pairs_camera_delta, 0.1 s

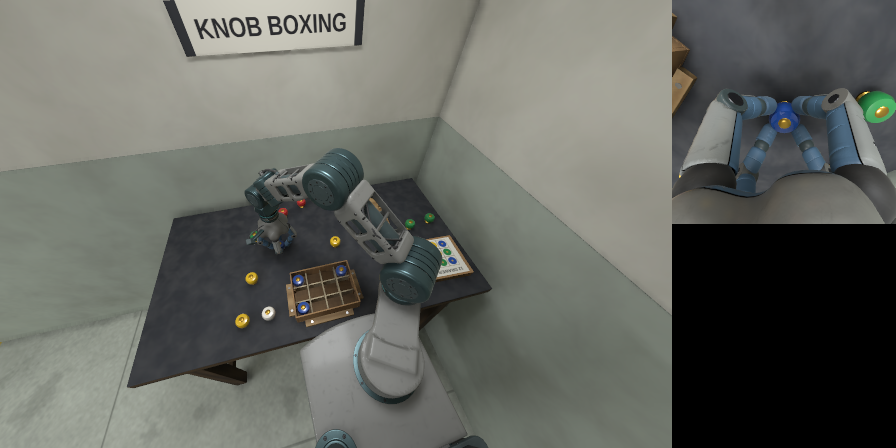R -214 76 847, 0 63 77, -24 -75 61, 34, tips 0 -25 157, 26 0 157, 0 28 158, -27 0 158. Base. Camera 741, 0 -64 -77

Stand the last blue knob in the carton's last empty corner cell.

position x=+7 y=-17 z=-30 rotation rx=-0.5 ry=+0.4 rz=-0.3 grip=-15 thumb thumb_x=+0 thumb_y=+13 thumb_z=-6 index index_x=-17 index_y=+0 index_z=-8 middle middle_x=+0 middle_y=-20 middle_z=-9 ring ring_x=+19 ring_y=+0 ring_z=-9 | base forward=+0 left=+0 turn_left=+0.0
